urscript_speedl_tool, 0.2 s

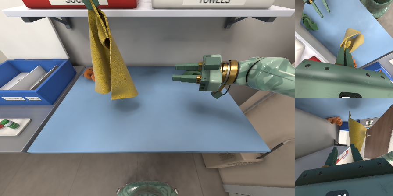R 104 203 287, -90 24 36, -32 21 -93, 40. L -115 24 277, 25 96 15, -84 29 -45, 4. Base. Head 0 50. Camera 1229, 0 77 64, 100 0 0

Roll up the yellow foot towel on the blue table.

speedl(in_tool([0.000, 0.000, 0.000, 0.00, 0.00, 0.00]), a=5) # right
rq_move(161) # right
speedl(in_tool([0.000, 0.000, 0.000, 0.00, 0.00, 0.00]), a=5) # left
rq_move(255) # left
set_base([0.000, 0.000, 0.00])
set_head([0.00, 0.00])
